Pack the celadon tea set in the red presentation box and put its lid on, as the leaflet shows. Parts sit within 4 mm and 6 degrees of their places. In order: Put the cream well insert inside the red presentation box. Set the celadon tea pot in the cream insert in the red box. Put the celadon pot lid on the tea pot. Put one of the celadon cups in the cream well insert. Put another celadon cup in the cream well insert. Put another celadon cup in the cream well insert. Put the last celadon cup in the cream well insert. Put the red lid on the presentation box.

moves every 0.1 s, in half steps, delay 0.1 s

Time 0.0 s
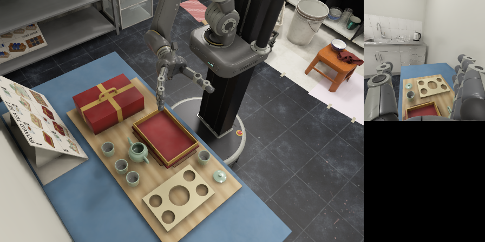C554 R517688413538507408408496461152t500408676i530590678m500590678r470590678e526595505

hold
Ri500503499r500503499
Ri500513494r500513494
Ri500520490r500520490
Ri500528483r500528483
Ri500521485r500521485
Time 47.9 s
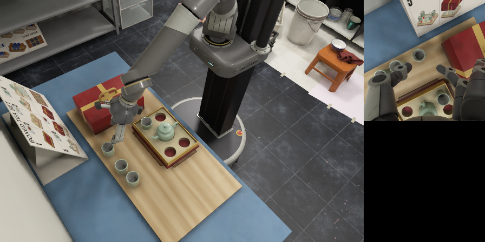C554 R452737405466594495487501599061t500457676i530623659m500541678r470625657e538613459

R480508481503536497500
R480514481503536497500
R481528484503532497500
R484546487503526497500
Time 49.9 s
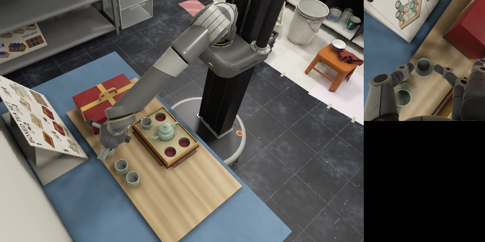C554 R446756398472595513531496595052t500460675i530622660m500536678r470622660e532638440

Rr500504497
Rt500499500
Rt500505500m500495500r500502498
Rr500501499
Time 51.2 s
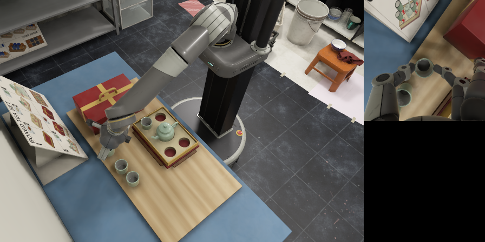C554 R446756398471595513531496595043t500466675i530618663m500532677r470618663e532638440

R516456513i500492506r500492505
R534448529i500492505r500492505
R556450549i500493504r500492505
R572460562500500500500i500497502r500492505
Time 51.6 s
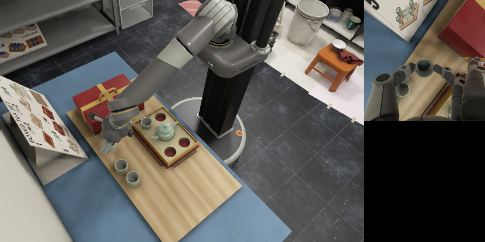C554 R449748401471595513530497595043t500466676i530609670m500532677r470608670e537631444

R579470567i500495502r500492504
R580478569e550438553
R580482569
R580484569i500495502r500496501
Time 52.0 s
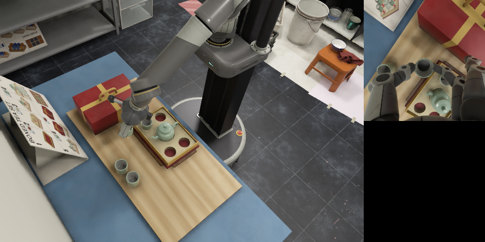C554 R466741415471595512530498595043t500466676i530601673m500532677r470598675e549615455

R582486570i500494503
R582494570503502499500
R580504569
R570520561
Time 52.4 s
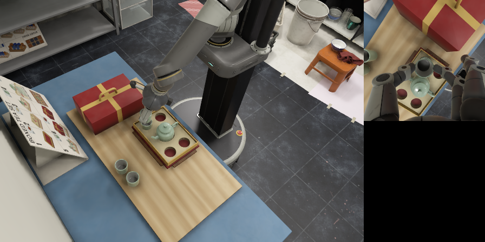C554 R484738431471595512530498595043t500466676i530595676m500532677r470594676e560604468

R554536548e536502502
R533542531e532516479
R516536513e519520473
R505522504e509516478
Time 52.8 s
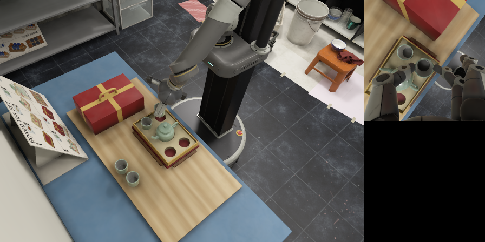C554 R496745442471595512531497595043t500466676i530594677m500532677r470594676e568603470

R500512500e506510485
R500506500e504506491
hold
hold
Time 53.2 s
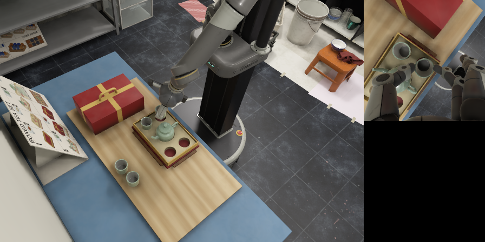C554 R497748442471595513531496595043t500466676i530594677m500532677r470594676e570606466

hold
R499510497
R499524497
R500530500502500501500
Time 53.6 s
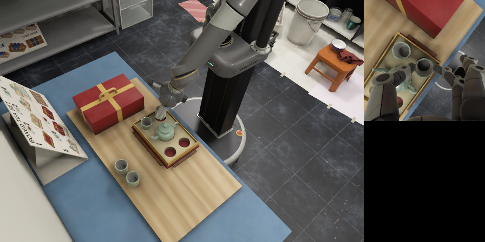C554 R497749442471595513531497595043t500466676i530594677m500532677r470594676e569607466

R499526502
R502516501
hold
hold
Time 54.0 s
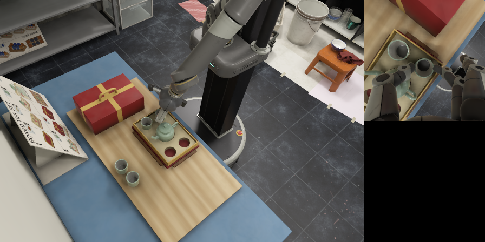C554 R497755442471595514531496595043t500466676i530594677m500532677r470594676e569610461

Rt500512497m500482495
Rt500504499m500494499
Rt500499500m500501500
R500500500t500498500m500502500
Rt500497500m500503500
Rt500496500m500503500
Rt500496500i500504498m500503500r500504498
Ri500514493r500513494
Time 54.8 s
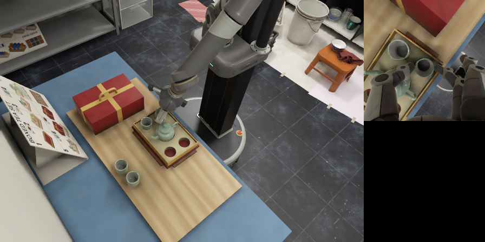C554 R497755442471595514531496595050t500463676i530594677m500536678r470594676e569610461

Ri500519489r500520489
Ri500521486m500501500
Ri500515489r500515490
Ri500511491r500511492
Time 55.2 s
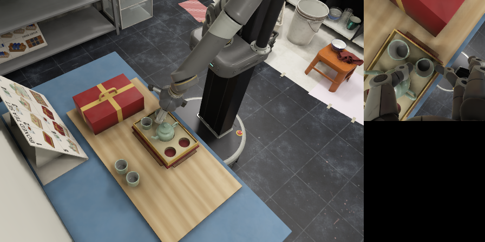C554 R497755442471595514531496595054t500460676i530612667m500538678r470611667e569610461

R500496500i500507495r500509493
R500474500
R498450495t500496500m500504500
R489442468501494503500r500501499
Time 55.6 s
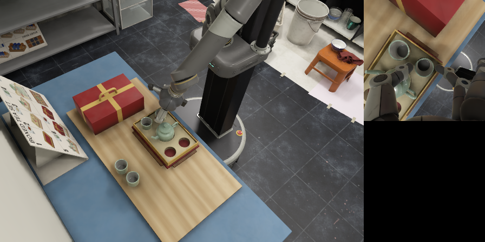C554 R497752442471595513531496595055t500460676i530624657m500538678r470624658e569609463

R479448435501488507500
R474468410502486512500
R472486400501484513500
R471498397501484513500r500502498
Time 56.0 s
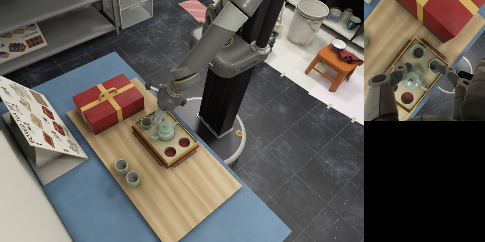C554 R493742429466593512524497597061t500457676i530624657m500541678r470623658e573608464

R470506399499484513500
R470508399499482513500
R470506399499482513500e495546453
R470508399499482513500e492548456
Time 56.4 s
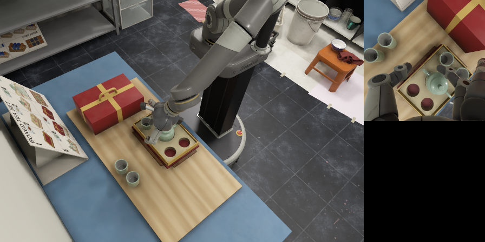C554 R486742407456590508512497599062t500456676i530624657m500542678r470623659e575619452

R470510399499482513500
R471510397498482514500
R471512402497482514500
R473518413498484510500
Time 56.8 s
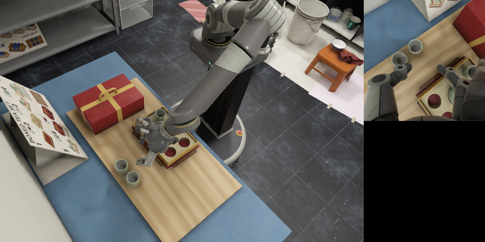C554 R479744384447585502499497600062t500456676i530624657m500542678r470623659e573631442

R477520428499488508500
R485520451497492507500
R493516474496494505500
R496510490
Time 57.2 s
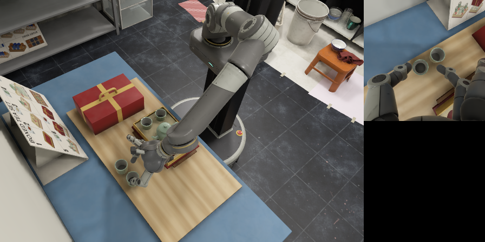C554 R475748368442581498491497600062t500456676i530624657m500542678r470623659e571643435

R496508498
hold
hold
hold
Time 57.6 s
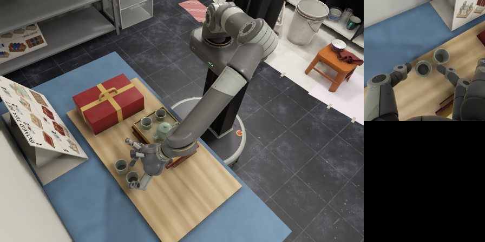C554 R474750367441581496490498599062t500456676i530624657m500542678r470623659e571644434

hold
R500516500r500502498
R500530500t500503500i500499501m500495500r500501499
R500532500t500502500i500500499m500498500r500502498
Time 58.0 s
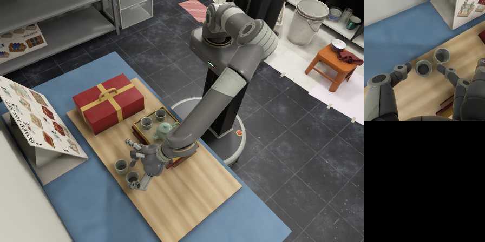C554 R474752367441581496490498599062t500456676i530624657m500542678r470623659e571645434

R500524500t500505499i500499501m500493499r500501499
R500512500500498500500t500501500i500501499m500501500r500504497
R500502500
Rt500499501m500503501r500503497
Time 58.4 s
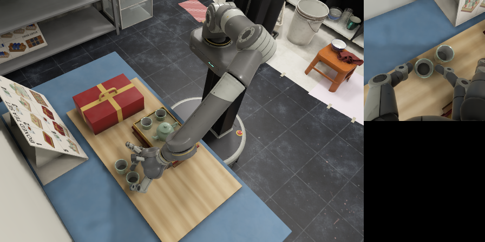C554 R474757366441581495489498599055t500459675i530624657m500538677r470623659e570648432

Rr500501499
Rt500504500m500496500
Rt500505500m500490500
Rt500505500m500495500
Rt500505500m500495500
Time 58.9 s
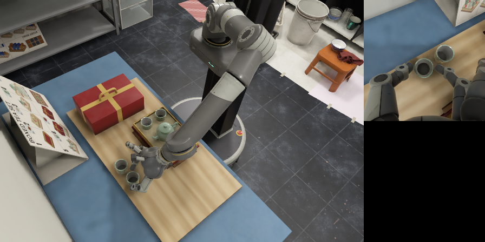C554 R474756367441581495489498599052t500461676i530624657m500536678r470625657e570648432

Rt500505500m500496500
Rt500502499m500496499
Rt500507498i500495504m500487496r500495505
Rt500513496i500493506m500478493r500493506
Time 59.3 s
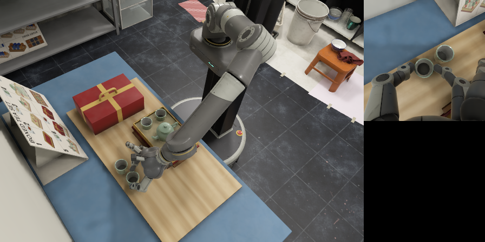C554 R474756367441581495489498599045t500464676i530624657m500533678r470625657e570648432

Rt500515496i500492506m500477493r500493506
R500492500t500516496i500492506m500477493r500492506
R502484501i500492506r500492506
R506478507500492500500i500492505r500492506
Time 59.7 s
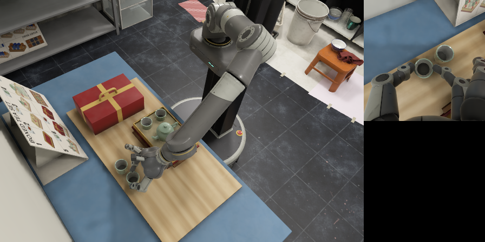C554 R474756367441581495489498599042t500465675i530616664m500531677r470617663e570648432

R512474513500482500500i500492505r500492505
R518476520500474500500i500492505r500492505
R522480526500470500500i500492505r500493504
R524486527500466500500i500492505r500493504
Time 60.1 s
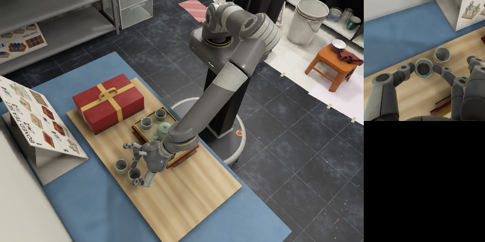C554 R477751369442581488477498597042t500465675i530606670m500531677r470607671e572639437

R524490527500464500500i500492504r500494503
R524492527500466500500
R524490527501466498500r500496502
R524490527501464498500i500498501r500496501
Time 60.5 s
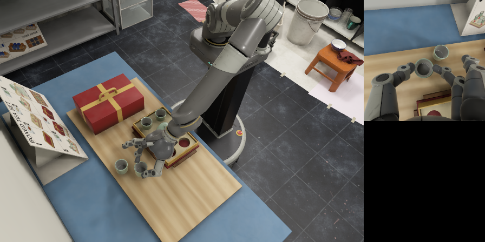C554 R482748374447581473452498588042t500465675i530597675m500531677r470599674e570626445

R521492528500464500500
R522492526501466498500r500497501
R524492525501466498500
R522490526501464498500
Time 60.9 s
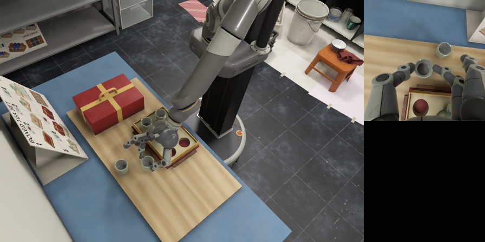C554 R488747380456581460430497571042t500465675i530595676m500531677r470595676e561615454

R522490526501464498500
R522490526499466497500e443470546
R523492524499464497500e443474544
R523494524501464498500e435476547
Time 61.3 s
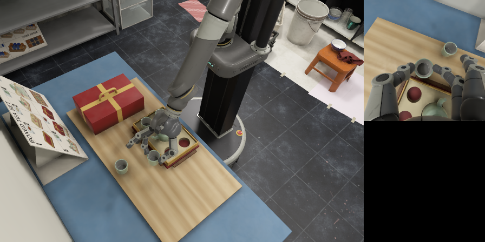C554 R493744385469581450413497550042t500465675i530595676m500531677r470594676e550607464

R520492525501464498500e434480551
R522490526501464498500e438484551
R522492526501464498500e441486549
R521494524499466497500e445492545
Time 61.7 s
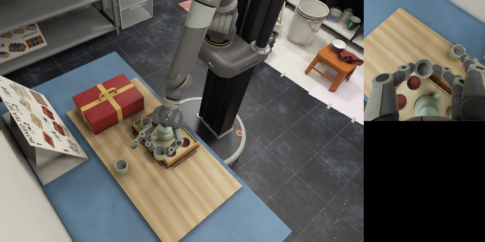C554 R498742391484581444403497524042t500465675i530595676m500531677r470594676e538603474

R521496524499466497500e452494539
R520498525500464500500
R520506525501464498500
R520518521501470498500
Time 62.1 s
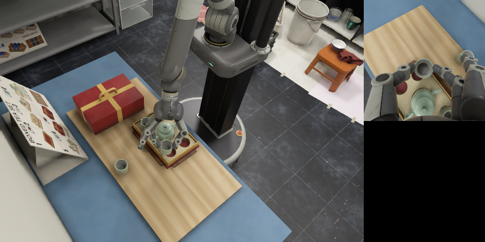C554 R504741396499581441400497497042t500465675i530595676m500531677r470594676e529601482

R513528516501476498500
R507530509501484498500
R502524505
R499516502
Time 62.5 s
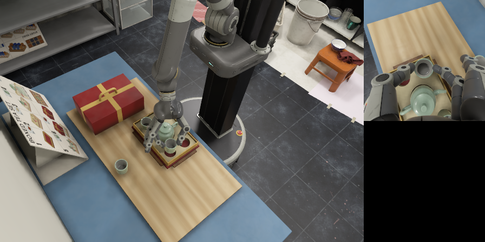C554 R507746399511581442402498478042t500465675i530595676m500531677r470594676e524604481

R500508500
R500504500
hold
hold
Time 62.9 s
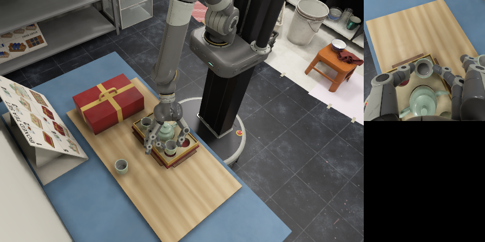C554 R507748399511581442403498478042t500465675i530595676m500531677r470594676e522605480

hold
R500512500
R498524499
R498528499
R500526500
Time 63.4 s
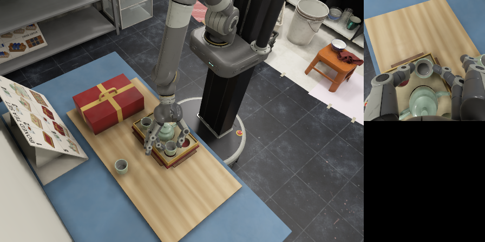C554 R507751399511581442402498478042t500465675i530595676m500531677r470594676e521607478

R500514500
hold
R499500502
hold
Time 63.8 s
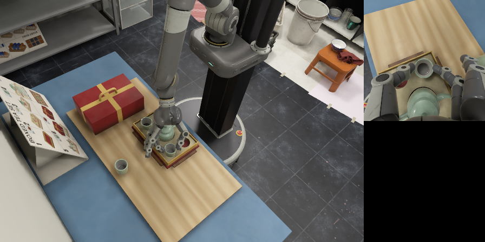C554 R507755399511581442403498478042t500465675i530595676m500531677r470594676e519609476

Rt500512497m500483496
R500500500t500504499m500494499
Rt500499500m500501500
Rt500498500m500502500
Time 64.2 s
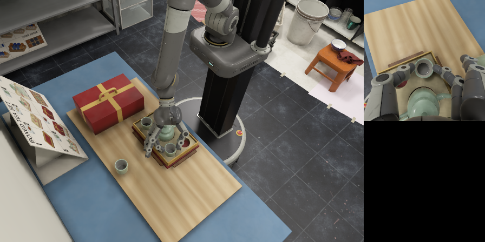C554 R507755399511581442402498478044t500465675i530595676m500532678r470594676e519609476

Rt500497500m500503500
Rt500496500m500503500
Rt500496500
Rt500498500i500510495m500503500r500510495
Ri500517491r500519489
Ri500519489m500502500r500520488
